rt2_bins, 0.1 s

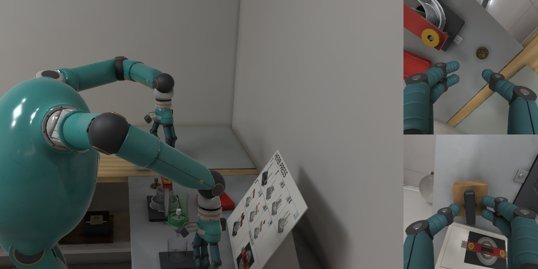R 315 -553 875, 1 0 -100, -2 100 0, 32, tips 0 -25 146, 12 24 146, -12 24 146. L 411 81 981, 0 0 -100, -34 94 0, 34, tips 0 26 146, 12 -25 147, -12 -26 146. Base. Camera -222 -1668 1655, 39 86 -32, 92 -40 5

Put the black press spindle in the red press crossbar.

0 128 128 128 128 128 128 233 128 131 128 128 125 128 128 126 128 128 128 128 128 128 128 186 128 128 128 128 128 128 128 128 128 128 128 128
